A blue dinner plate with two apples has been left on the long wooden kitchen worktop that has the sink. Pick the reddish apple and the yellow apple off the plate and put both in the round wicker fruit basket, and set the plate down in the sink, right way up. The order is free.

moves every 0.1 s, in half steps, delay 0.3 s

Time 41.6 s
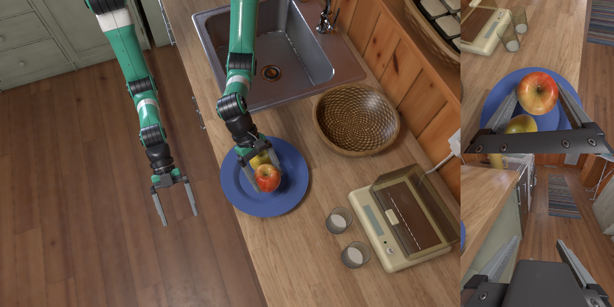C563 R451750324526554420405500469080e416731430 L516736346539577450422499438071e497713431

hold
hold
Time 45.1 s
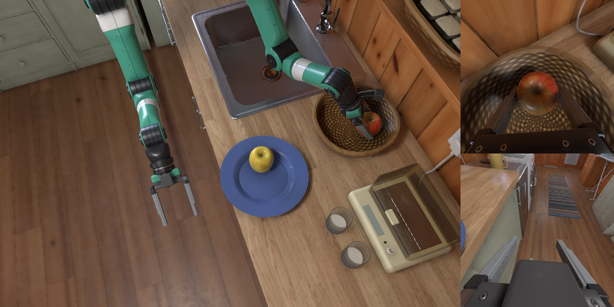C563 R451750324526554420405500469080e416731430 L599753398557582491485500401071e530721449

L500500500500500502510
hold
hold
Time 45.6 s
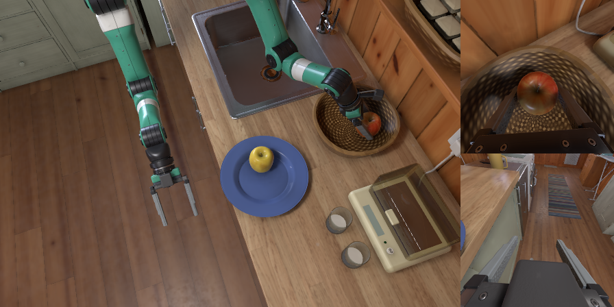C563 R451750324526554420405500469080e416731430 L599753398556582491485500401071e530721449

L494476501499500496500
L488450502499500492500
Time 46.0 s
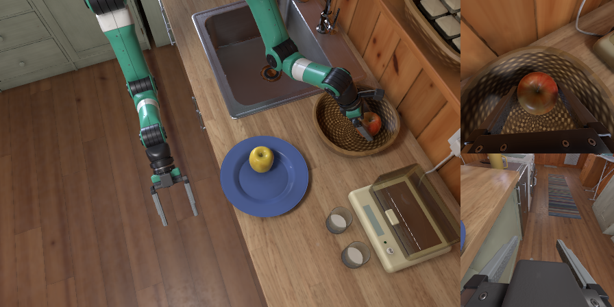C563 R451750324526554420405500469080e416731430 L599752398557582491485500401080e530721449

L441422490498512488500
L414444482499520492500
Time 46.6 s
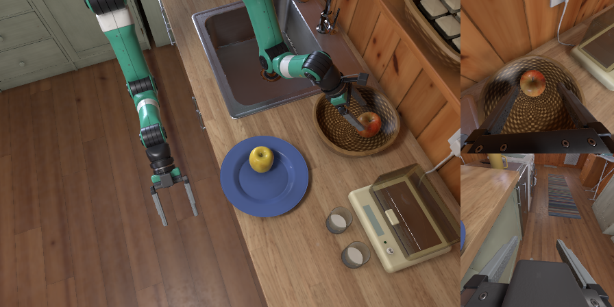C563 R451750324526554420405500469080e416731430 L585733396564575484476500403080e524722448

L370502462500538500500
L370502464498538500500
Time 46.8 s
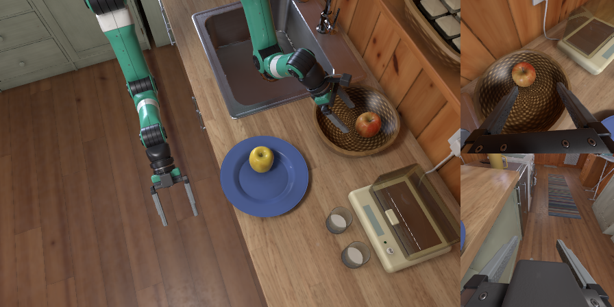C563 R451750324526554420405500469080e416731430 L574733394563574476465499406080e519725449

L370502464498538500500
L370504464500538500500
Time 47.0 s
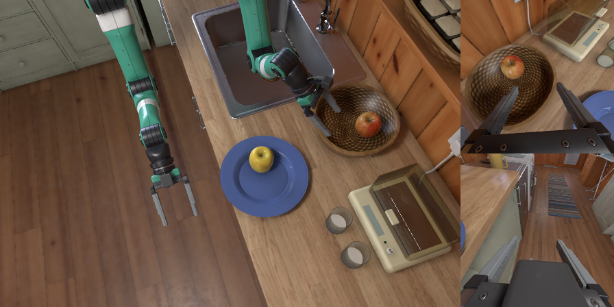C563 R451750324526554420405500469080e416731430 L562733390560574469454500411080e514726451

L368504464500538500500
L368502464500538500500
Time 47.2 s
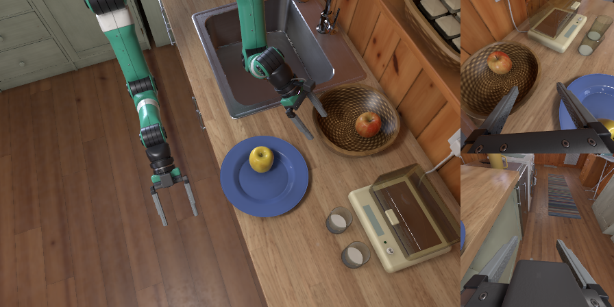C563 R451750324526554420405500469080e416731430 L550733387556573462444499417080e509728453

L368502466498538500500
L374502467498536500500
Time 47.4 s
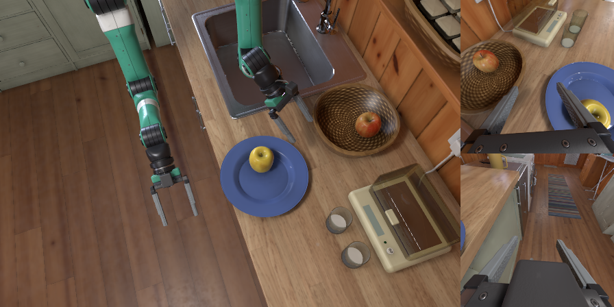C563 R451750324526554420405500469080e416731430 L539733384552573455435500424080e505729454

L395502472498530500500
L420502479500522500500
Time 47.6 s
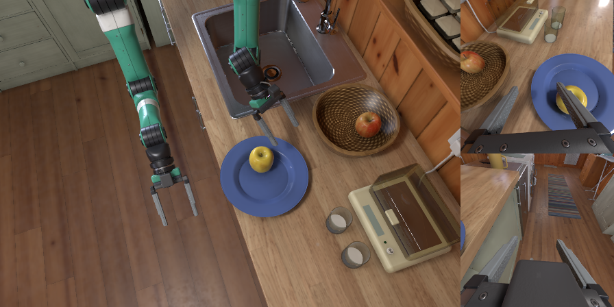C563 R451750324526554420405500469080e416731430 L526733381547573449426500432080e501729455

L454502486500514500500
hold
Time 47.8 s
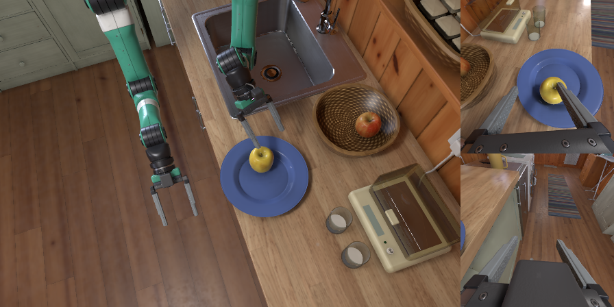C563 R451750324526554420405500469080e416731430 L515733379541572444420500441080e498729455

hold
hold
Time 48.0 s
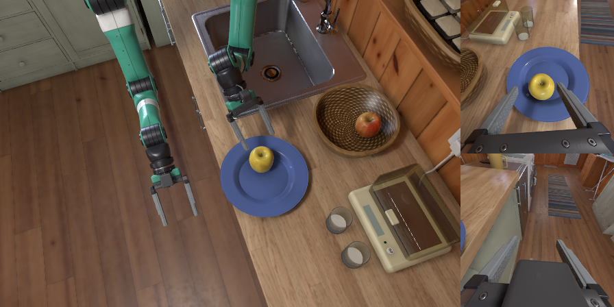C563 R451750324526554420405500469080e416731430 L509733377538572442416500446080e496729455

L505522497505500505500
L508544491511500508500
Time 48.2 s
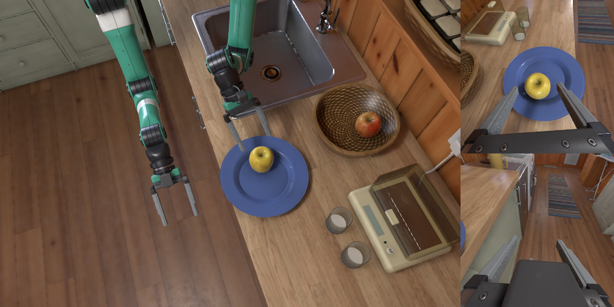C563 R451750324526554420405500469080e416731430 L507733376537572441415500447080e495729455

L513562484515500509500
L515564480513500508500
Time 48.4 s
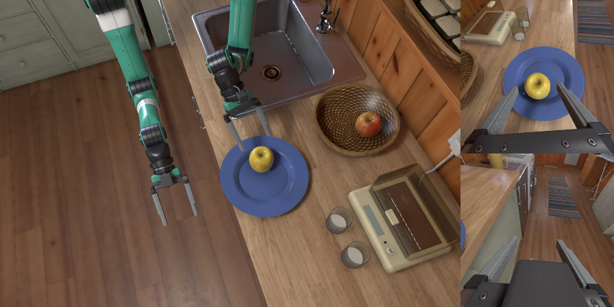C563 R451750324526554420405500469080e416731430 L507733376537572441415500447080e495729455

L518560477
L518552475
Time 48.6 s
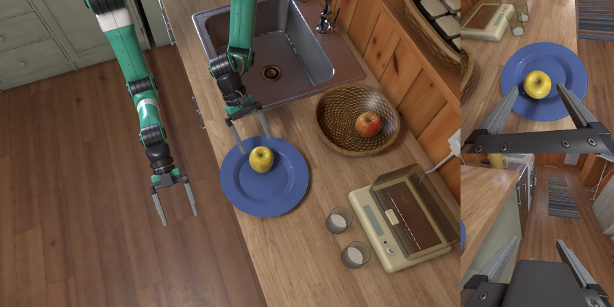C563 R451750324526554420405500469080e416731430 L508738375535575444415500447080e496729455

L516544474
L514536478
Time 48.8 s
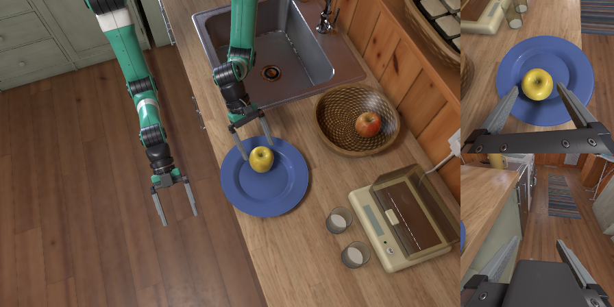C563 R451750324526554420405500469080e416731430 L510744373533578447415500447080e497729454

L509524485
hold
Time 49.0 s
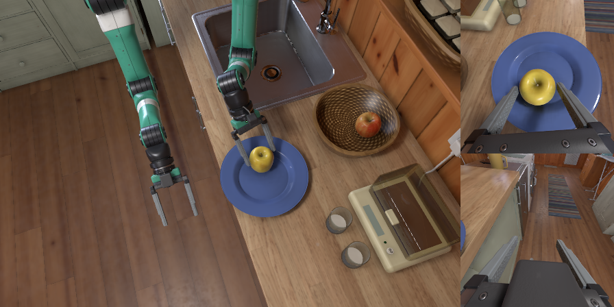C563 R451750324526554420405500469080e416731430 L511749371533579448415500447080e498729455

hold
L500500500500500500494
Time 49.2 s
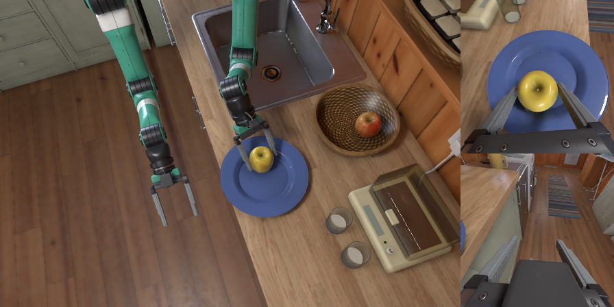C563 R451750324526554420405500469080e416731430 L513752369533579448415500447080e499729455

hold
L500498500500500500494
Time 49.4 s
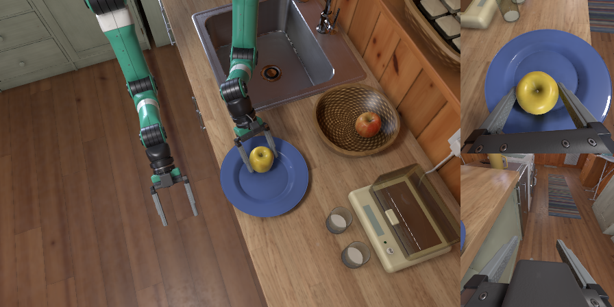C563 R451750324526554420405500469080e416731430 L513753368533579448415500447080e499729455

L500498500500500500494
hold
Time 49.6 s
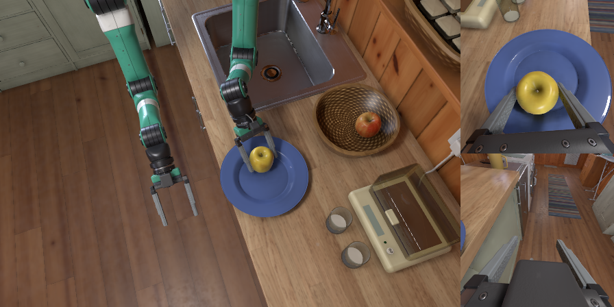C563 R451750324526554420405500469080e416731430 L513753368532579448415500447074e499729455

L500500500500500500494
L500496500
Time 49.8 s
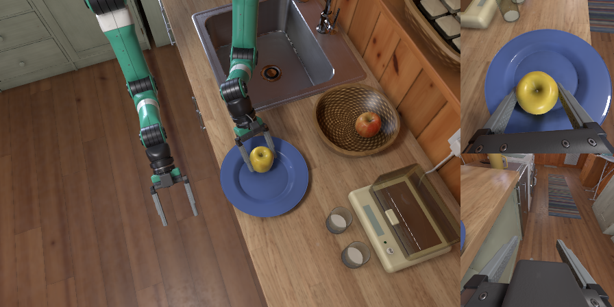C563 R451750324526554420405500469080e416731430 L513753368532579448415500447073e499729455

L500476500
L502450500498500500500
L512422504494500497500
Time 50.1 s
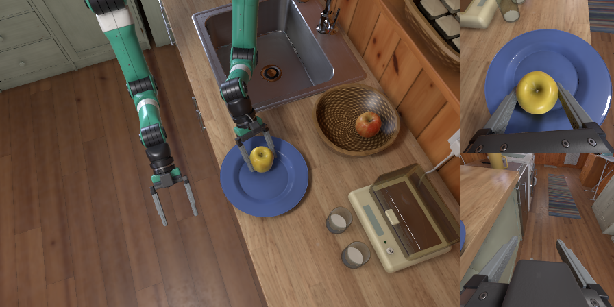C563 R451750324526554420405500469080e416731430 L513753368532579448415500447072e499729454

L521408508489500492500
L525416508488500490500
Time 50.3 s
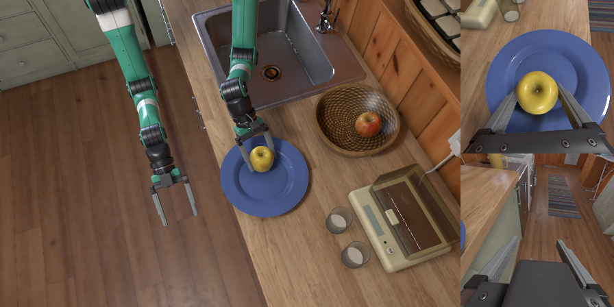C563 R451750324526554420405500469080e416731430 L513752369532579448415500447072e499729454

L523436508487500492500
L515464505493500495500
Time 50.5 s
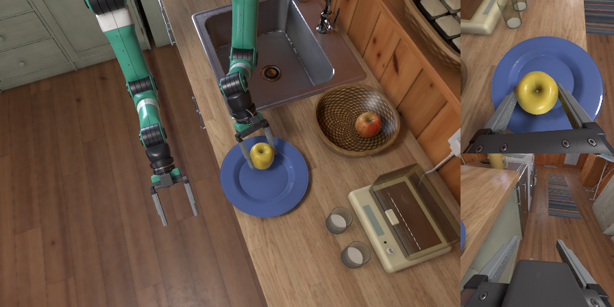C563 R451750324526554420405500469080e416731430 L513746369533578447415500447072e499728452

L508484503
hold
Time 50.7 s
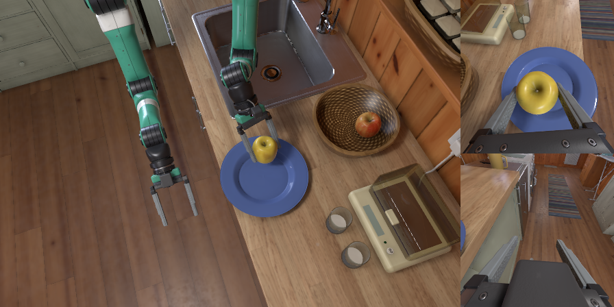C563 R451750324526554420405500469080e416731430 L515737370535575443415500448072e499727451

hold
hold
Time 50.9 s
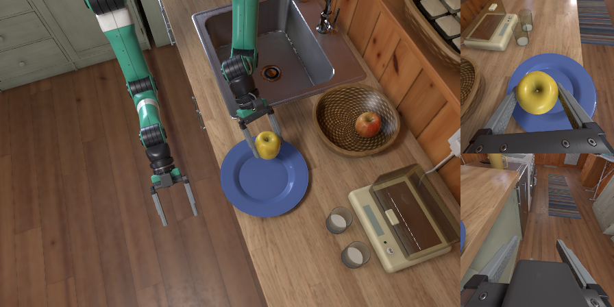C563 R451750324526554420405500469080e416731430 L517733370536572441415500448072e499727451

L522500512500492500500
L548498526500484500500
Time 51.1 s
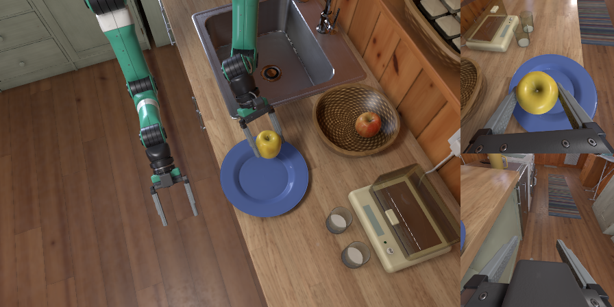C563 R451750324526554420405500469080e416731430 L517733370536572441415500448072e499727451

L580498544500476500500
L601498553500470500500
L611498561500464500500
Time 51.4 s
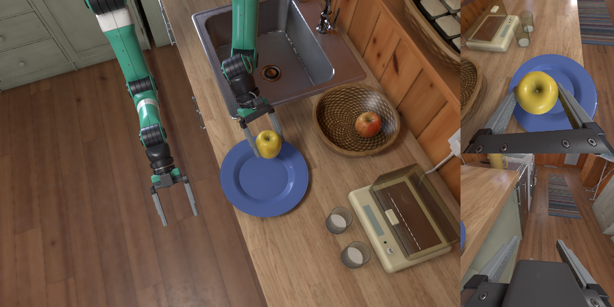C563 R451750324526554420405500469080e416731430 L518733371537572442416500447072e499727451

L615498564500462498500
L615498564500462498500
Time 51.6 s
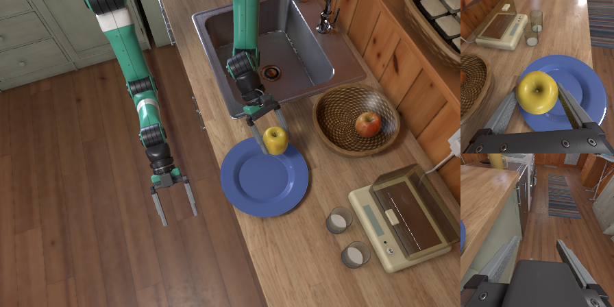C563 R451750324526554420405500469080e416731430 L525732374541572444419500441072e501728452

L615498564500464498500
L615498566500464500500
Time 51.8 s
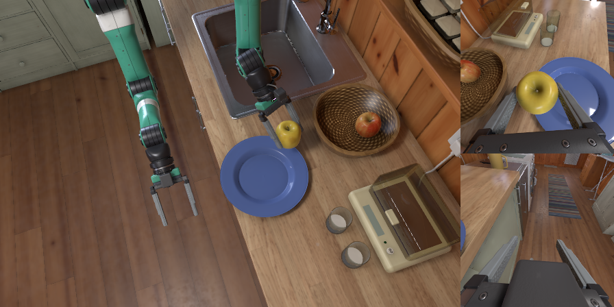C563 R451750324527554420405500469080e416731430 L535732379546572449426499433072e504729454

L615498566500464500500
L613504566502462500500
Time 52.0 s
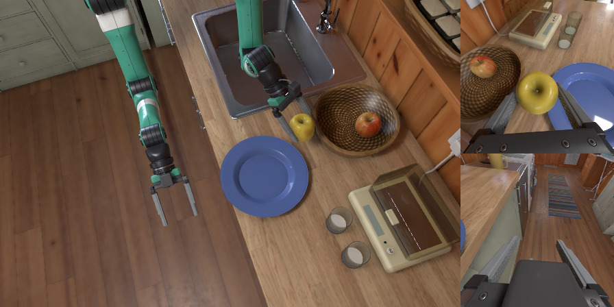C563 R451750324527554420405500469080e416731430 L546732385552572455435500424072e507729455

L604516560502466500500
L576546545505474507500
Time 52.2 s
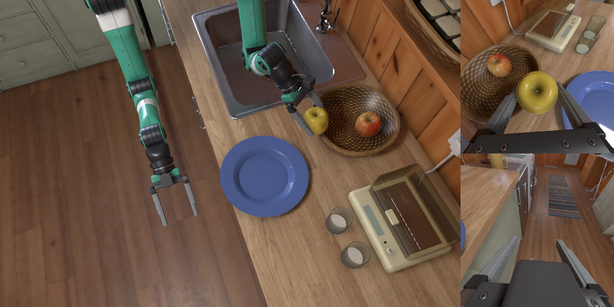C563 R451750324527554420405500469080e416731430 L556732391557572461443499418072e510729456

L546576530506484511500
L518586513506492513500
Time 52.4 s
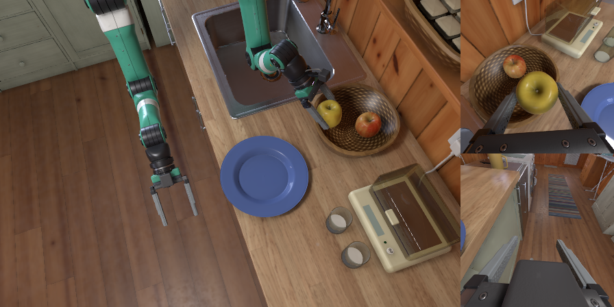C563 R451750324527554420405500469080e416731430 L567732397561573468453499412072e514729456

L503578505504498511500
L498556500501500506500
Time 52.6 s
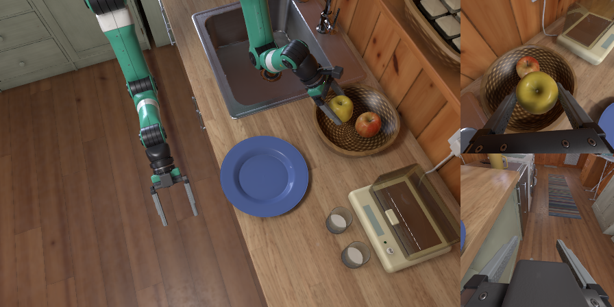C563 R451750324527554420405500469080e416731430 L575736402562574474462500408072e517729457

L498538500
L500520500
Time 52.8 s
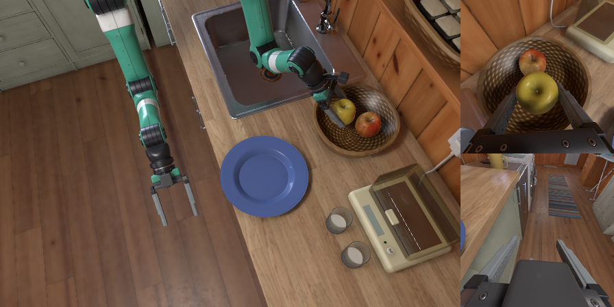C563 R451750324526554420405500469080e416731430 L578744403560577478465500406072e517730460

L500508500
hold
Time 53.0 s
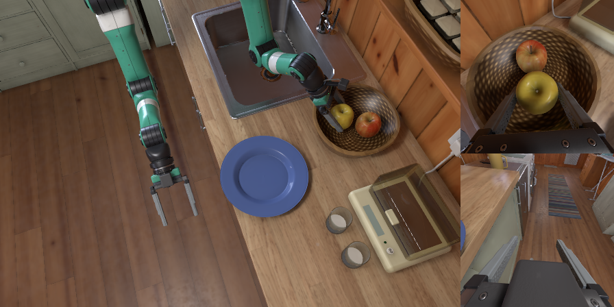C563 R451750324526554420405500469080e416731430 L578750403558579479465500406072e516730461

hold
L500500500500500500510
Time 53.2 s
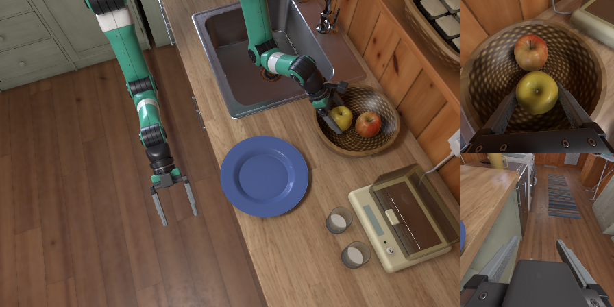C563 R451750324526554420405500469080e416731430 L578752404558579479465500406072e516731462

hold
hold
hold
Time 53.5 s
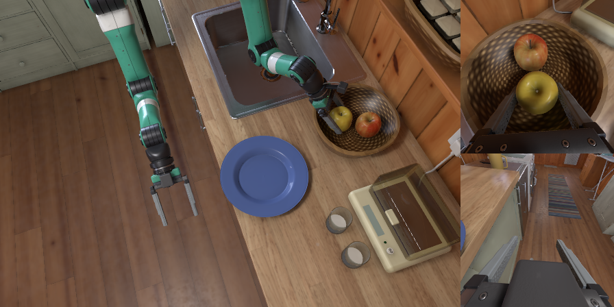C563 R451750324526554420405500469080e416731430 L578753404558579478465500406072e516731463

R500498498498500502460 L498496500
R501490494483500505460 L494474501499500496500
